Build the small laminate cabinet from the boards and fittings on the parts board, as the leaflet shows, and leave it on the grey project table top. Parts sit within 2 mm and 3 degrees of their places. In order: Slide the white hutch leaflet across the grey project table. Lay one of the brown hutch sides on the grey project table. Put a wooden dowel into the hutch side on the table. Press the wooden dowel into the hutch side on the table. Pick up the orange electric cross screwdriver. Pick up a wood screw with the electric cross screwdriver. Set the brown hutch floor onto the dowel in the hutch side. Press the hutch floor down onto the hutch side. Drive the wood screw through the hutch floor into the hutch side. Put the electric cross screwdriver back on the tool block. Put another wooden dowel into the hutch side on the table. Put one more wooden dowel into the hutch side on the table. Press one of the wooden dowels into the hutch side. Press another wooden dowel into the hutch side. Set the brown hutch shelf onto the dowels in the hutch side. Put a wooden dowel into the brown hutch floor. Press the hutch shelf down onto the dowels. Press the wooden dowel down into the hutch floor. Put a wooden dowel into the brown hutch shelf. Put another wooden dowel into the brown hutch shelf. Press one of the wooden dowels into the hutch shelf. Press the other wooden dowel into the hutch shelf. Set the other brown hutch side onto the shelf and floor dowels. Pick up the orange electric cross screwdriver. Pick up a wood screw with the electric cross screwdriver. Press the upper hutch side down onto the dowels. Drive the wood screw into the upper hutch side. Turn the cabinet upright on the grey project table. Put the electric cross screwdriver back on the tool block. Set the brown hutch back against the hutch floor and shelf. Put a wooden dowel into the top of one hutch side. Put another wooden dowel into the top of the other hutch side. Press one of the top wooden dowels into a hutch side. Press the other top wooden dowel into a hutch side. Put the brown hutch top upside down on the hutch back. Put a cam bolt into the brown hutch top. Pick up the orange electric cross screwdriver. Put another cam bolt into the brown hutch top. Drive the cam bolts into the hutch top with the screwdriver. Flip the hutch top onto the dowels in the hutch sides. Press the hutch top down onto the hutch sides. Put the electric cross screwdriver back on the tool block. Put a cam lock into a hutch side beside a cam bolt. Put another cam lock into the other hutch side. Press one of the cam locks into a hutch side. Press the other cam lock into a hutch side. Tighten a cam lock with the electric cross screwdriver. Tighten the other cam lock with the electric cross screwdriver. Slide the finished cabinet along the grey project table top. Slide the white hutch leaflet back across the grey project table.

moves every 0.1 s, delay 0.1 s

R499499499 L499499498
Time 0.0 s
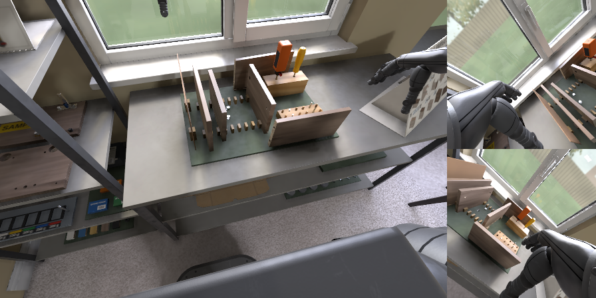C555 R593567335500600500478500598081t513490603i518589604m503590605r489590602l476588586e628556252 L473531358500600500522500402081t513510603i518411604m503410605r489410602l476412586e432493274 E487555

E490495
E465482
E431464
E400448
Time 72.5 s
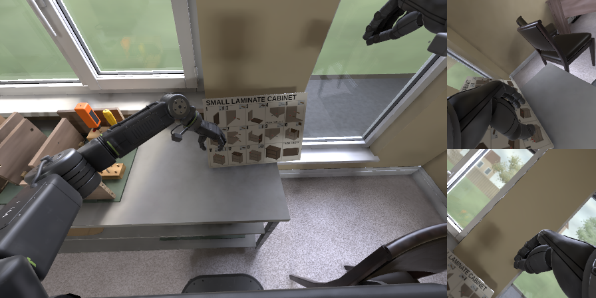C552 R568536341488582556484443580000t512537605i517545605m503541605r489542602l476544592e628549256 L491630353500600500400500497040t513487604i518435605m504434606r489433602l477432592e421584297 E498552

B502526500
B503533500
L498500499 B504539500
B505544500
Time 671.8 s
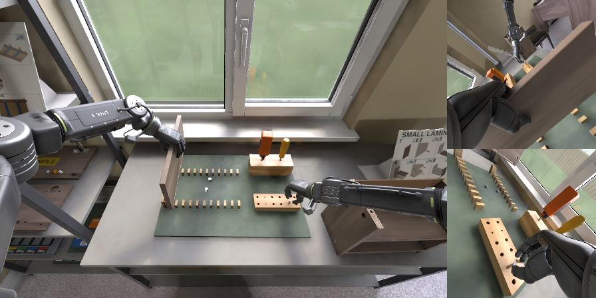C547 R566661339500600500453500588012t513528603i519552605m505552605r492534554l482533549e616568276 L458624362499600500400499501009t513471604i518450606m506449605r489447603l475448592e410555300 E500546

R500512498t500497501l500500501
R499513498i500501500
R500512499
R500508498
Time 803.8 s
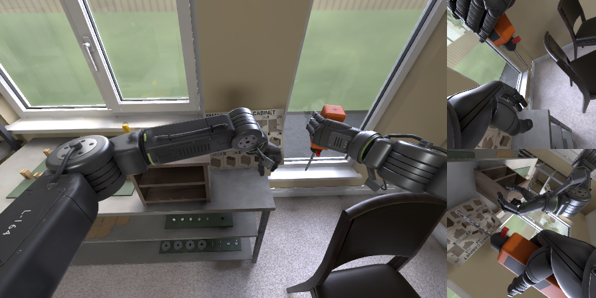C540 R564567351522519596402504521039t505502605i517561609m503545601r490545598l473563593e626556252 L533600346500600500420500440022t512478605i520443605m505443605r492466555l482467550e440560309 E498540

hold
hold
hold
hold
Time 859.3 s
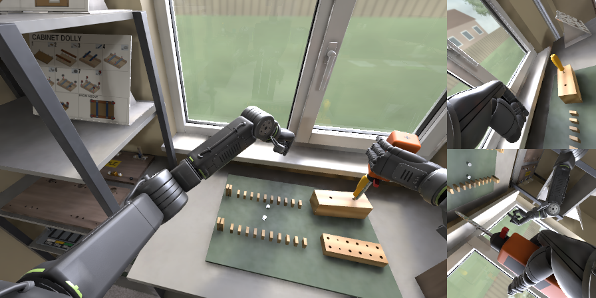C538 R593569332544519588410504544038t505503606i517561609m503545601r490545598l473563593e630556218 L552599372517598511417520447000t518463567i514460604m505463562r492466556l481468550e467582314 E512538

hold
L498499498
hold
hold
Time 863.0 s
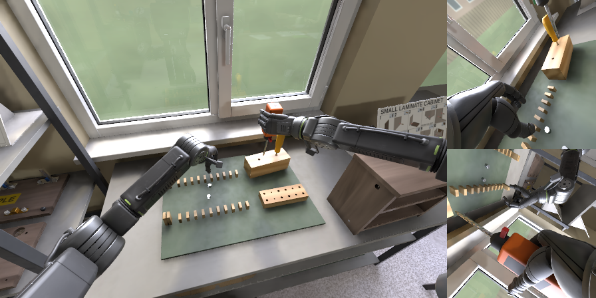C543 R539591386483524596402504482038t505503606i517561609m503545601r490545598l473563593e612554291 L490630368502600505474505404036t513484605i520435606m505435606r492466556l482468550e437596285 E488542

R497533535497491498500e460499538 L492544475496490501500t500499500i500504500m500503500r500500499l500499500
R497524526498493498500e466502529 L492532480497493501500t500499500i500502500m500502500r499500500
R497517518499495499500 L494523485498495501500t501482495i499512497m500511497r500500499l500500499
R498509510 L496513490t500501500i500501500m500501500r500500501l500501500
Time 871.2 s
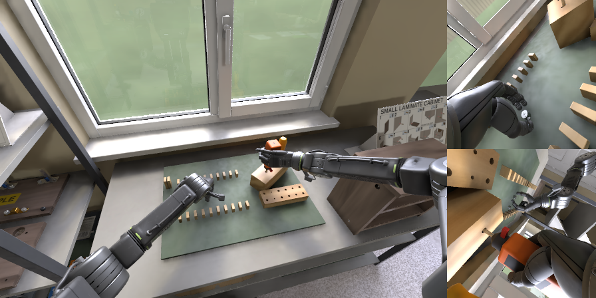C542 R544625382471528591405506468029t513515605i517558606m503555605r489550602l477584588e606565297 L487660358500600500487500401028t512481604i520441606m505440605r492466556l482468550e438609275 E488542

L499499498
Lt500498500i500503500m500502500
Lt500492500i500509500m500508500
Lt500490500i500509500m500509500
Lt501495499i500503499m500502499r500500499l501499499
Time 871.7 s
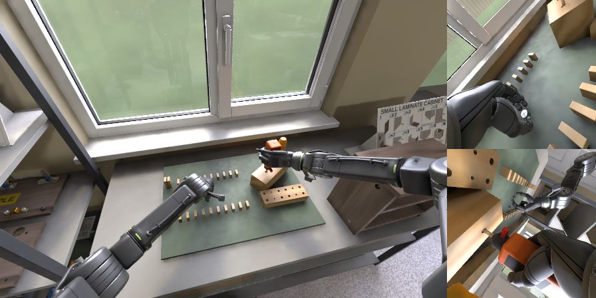C543 R544625382471528591406506468029t513515605i517558606m503555605r489550602l477584588e606565297 L487660358500600500487500401022t512478604i520444606m505443605r492466556l482468550e439609274 E488542

Lt500501500i500503500m500501500r500500499l501499500
Lt500497500i500503500m500504500
Lt500498501m500504501r500500501
Lt500496500m500504500
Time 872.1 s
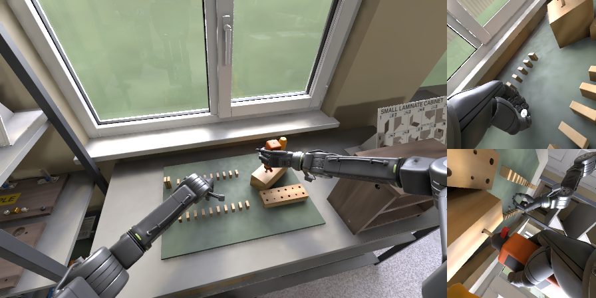C543 R544625382471528591406506468029t513515605i517558606m503555605r489550602l477584588e606565297 L487660358500600500487500401012t513474604i520450606m505448605r492466555l482467550e438609274 E488542

Lt500498499i500502499m500501499
Lt501493498i499504499m500503498r500500498l500500498
Lt501492497i499505498m500504497
Lt501491497m499505498r500500497
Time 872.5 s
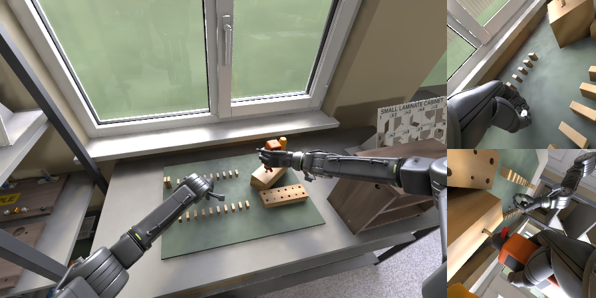C543 R544625382471528591406506468029t513515605i517558606m503555605r489550602l477584588e606565297 L487660358500600500487500401008t513472604i520452605m506450605r492466555l482467550e438609274 E488542

Lt500493498i500504499m499504499l500500498
Lt500495499i500502500r500500498
Lm500503499r500500498l500500498
Lr500500498l500500498
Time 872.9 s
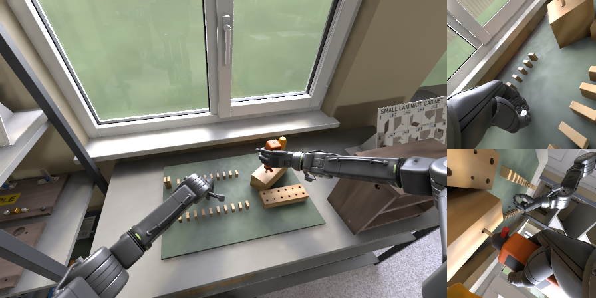C543 R544625382471528591406506468029t513515605i517558606m503555605r489550602l477584588e606565297 L487660358500600500487500401007t513471604i520453605m505450605r492466552l482467547e438609274 E488542

Lr500499498
hold
hold
L500499500
Lt500494498i499503499r500499499l500499499
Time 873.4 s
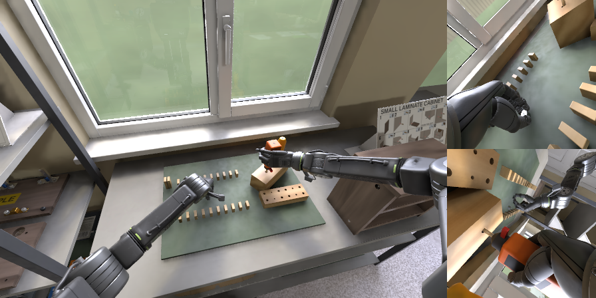C543 R544625382471528591406506468029t513515605i517558606m503555605r489550602l477584588e606565297 L487660358500600500487500401007t513472604i520453605m505450605r492466550l482467545e438609274 E488542

hold
hold
L499494499
L499488498
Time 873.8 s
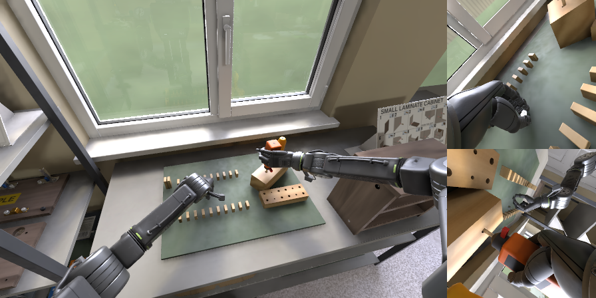C543 R544625382471528591406506468029t513515605i517558606m503555605r489550602l477584588e606565297 L487660359500600500487500401007t513471604i520453605m505450605r492465549l482466544e439609275 E488542

L499479498e494494505
L500473499e493492506
L499470499
L499471499
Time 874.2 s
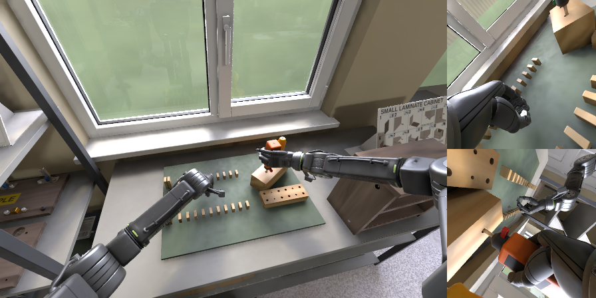C543 R544625382471528591406506468029t513515605i517558606m503555605r489550602l477584588e606565297 L487653359500600500487500401007t513471604i520453605m505450605r492465549l482466544e437608276 E488542

L499476499
L500482499
L500488499
hold
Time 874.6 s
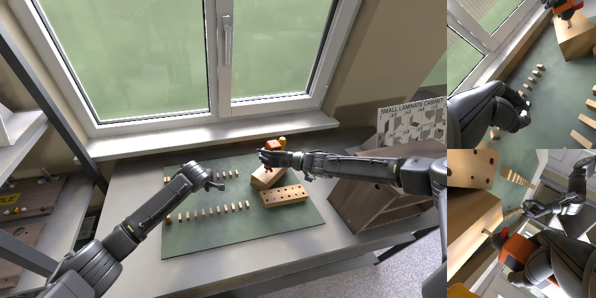C543 R544625382471528591406506468029t513515605i517558606m503555605r489550602l477584588e606565297 L487646359500600500487500401007t513471604i520453605m505450605r492465549l482466544e435606277 E488542

hold
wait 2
R499499500t500508499i500496500m500499500l499500500
R499499502t501514497i500494499m500498499
R498499505t501518496i500492498m500496499
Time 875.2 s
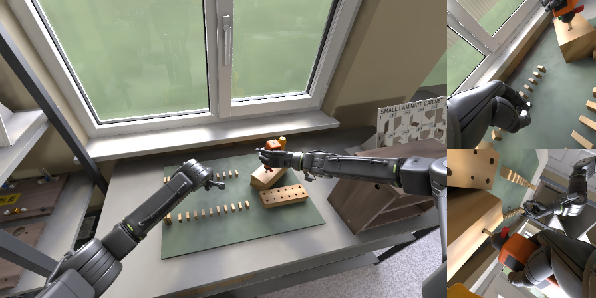C543 R544625382471528591406506468029t513515605i517558606m503555605r489550602l477584588e606565297 L487645359500600500487500401007t513471604i520453605m505450605r492465549l482466544e435606277 E488542

R497499507t501518496i500491498l501499500
R496499511t501519495i500490497
R496498514t501520495i500490497m500498499l501499501
R496498518t500520495i500490497l501499500 L499499499
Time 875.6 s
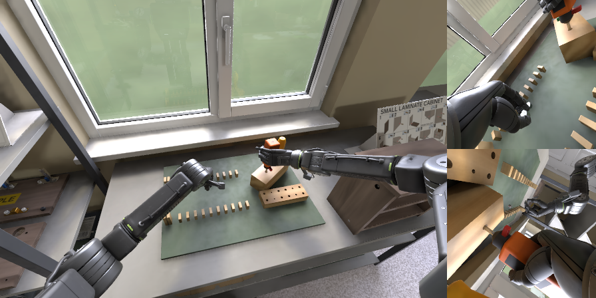C542 R543625384470529591406506468022t514519604i518557605m503551604r489550602l476581589e604565299 L487645359500600500487500401007t513471604i520453605m505450605r492465549l482466544e435606277 E488542

R496499520l501500500
R496499520t499518495i499489498r501497499l501503499
R496499519l501493503
R496499519l501500500
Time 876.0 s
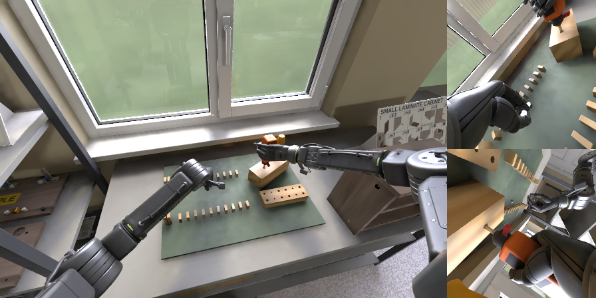C542 R542625391471528591406506468021t514520604i518557605m503550603r489550602l477583588e599566303 L487645359500600500487500401007t513471604i520453605m505450605r492465549l482466544e435606278 E488542

R495499519
R496499519r500499500l501502499
R496499519l501501500e477504513
R496499518e475502514
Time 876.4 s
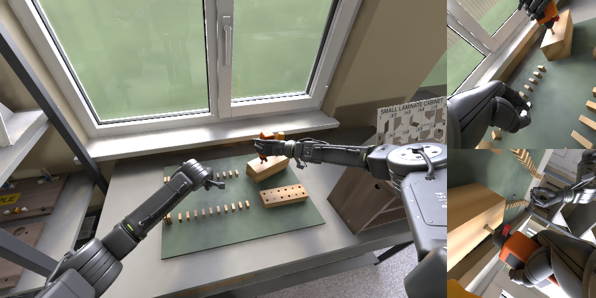C542 R541625397471529591406506468021t514520604i517557605m503550603r490549602l477583588e594567307 L488645359500600500487500401007t513471604i520453605m505450605r492465549l482466544e435606278 E488542

R496499517e476505512
R497499512
R498499507t499517496
hold
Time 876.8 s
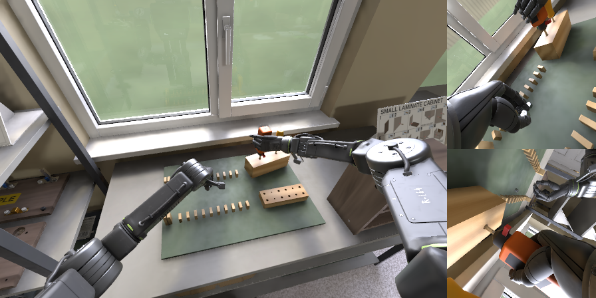C542 R540625403471529591406506468021t514520604i517557605m503550603r490549602l477583589e587568311 L488645359500600500487500401007t513471604i520453605m505450605r492465549l482466544e435606278 E488542

hold
hold
R499499502
R499498506
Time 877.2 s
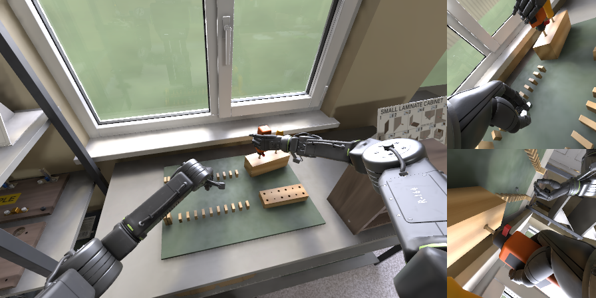C542 R540625404471528591406506468021t514520604i517557605m503550603r490549602l477583589e586568311 L488645359500600500487500401007t513471604i520453605m505450605r492465549l482466544e435606278 E488542

R499499508
R499499508r500499499l500502499
R499499505 Lt499495498
hold
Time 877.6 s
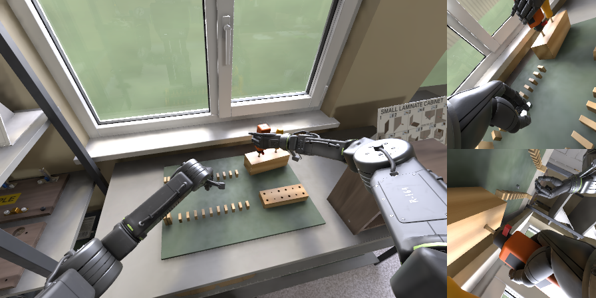C542 R539625407471529591406506468021t514520604i517557605m503550603r490549602l477583588e583569312 L488645359500600500487500401007t512471604i520453605m505450605r492465549l482466544e435606277 E488542

hold
hold
Rr500498499l501502499
hold
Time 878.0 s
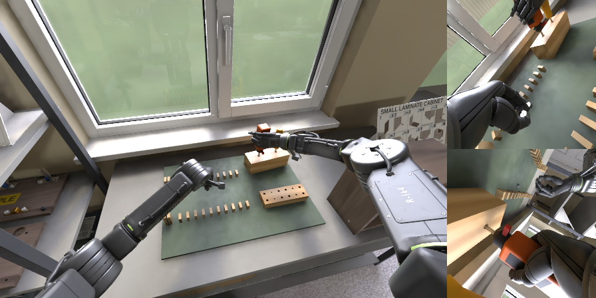C542 R539625407471528591406506468021t514520604i517557605m503550603r490549601l477585587e582570313 L488645359500600500487500401007t511472604i520453605m505450605r492465549l482466544e435606278 E488542

Rt499509498i500494499r500499500l500501500
Rt500499500i500499500r500501500l500498501
Ri500501500m500501500l500499501
Rt500499500i500501500m500502500r500502500
Rt500499500i500502500m500503500r500503500l500502499
Rt500498500i500502500m500504500r500504500l500502499 Lt501494499i500502499m500504498
Rt499491500i500509499m500514501r500513501l500504498
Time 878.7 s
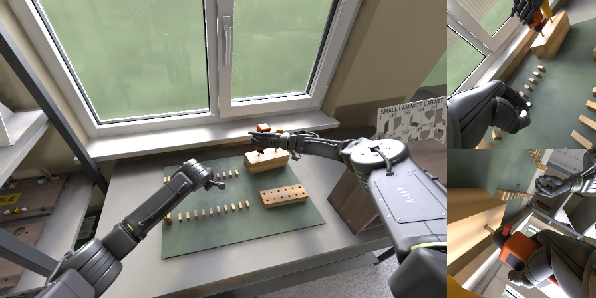C542 R539625407471528591406506468026t514517604i517560606m503552603r490551601l477585587e582570313 L488645359500600500487500401007t511472604i520453605m505450605r492465549l482466544e435606278 E488542

Rt499485500i500513500m500519502r500519501
Rt499483500i500516500m500521502r500522500
Rt499483500i500517500m500520501r500518500l500501499
Rt499486499i500516499m500518500r500520500
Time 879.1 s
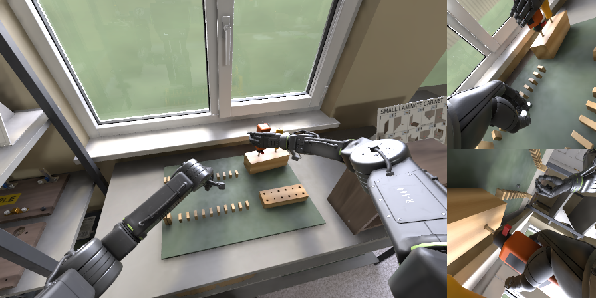C542 R539625408471528591406506468057t513503605i517573606m503571605r490570602l477588585e582570313 L488645359500600500487500401007t512472604i520454605m505450605r492465549l482466544e435606278 E488542

hold
hold
hold
hold
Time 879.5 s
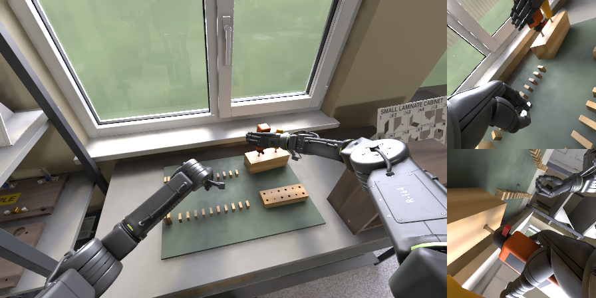C542 R539625408471528591406506468081t512490603i517588605m503589605r490590602l477587586e582570313 L488645359500600500487500401007t512472604i520454605m505450605r492465549l482466544e435606278 E488542

Rl499503498
hold
hold
Rl499503498
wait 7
Lt502494498
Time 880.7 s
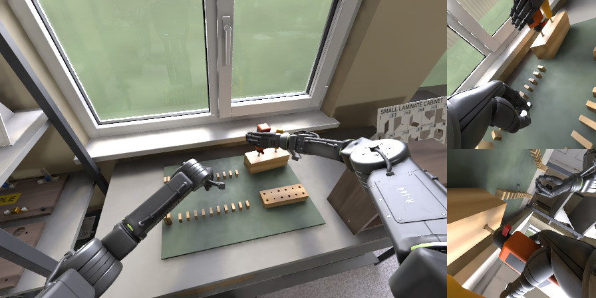C542 R539625408471528591406506468081t512489603i517588605m503589605r490590602l476589585e582570313 L488645359500600500487500401007t512472604i520454605m505450605r492465549l482466544e435606278 E488542

hold
Rl500501499
hold
hold
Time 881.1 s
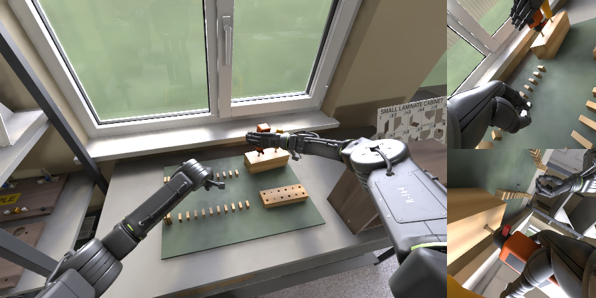C542 R539625407471528591406506468081t512489603i517588605m503589605r490590602l476588585e582570313 L488645359500600500487500401007t513472604i520453605m505450605r492465549l482466544e435606278 E488542

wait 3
Rl499502498
hold
Lt499494498m500503499
Rl499503498
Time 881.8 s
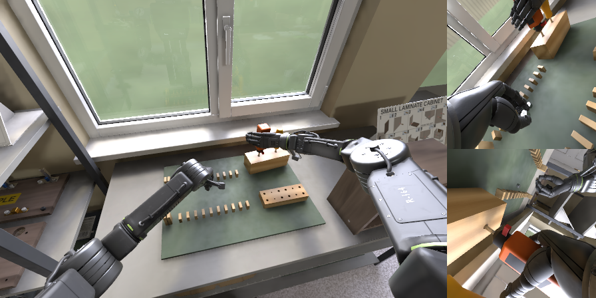C542 R539625408471528591406506468081t512489603i517588605m503589605r490590602l476587586e582570313 L488645359500600500487500401007t513472604i520453605m505450605r492465549l482466544e435606278 E488542

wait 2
Rl500503498
hold
Rl500503498
hold
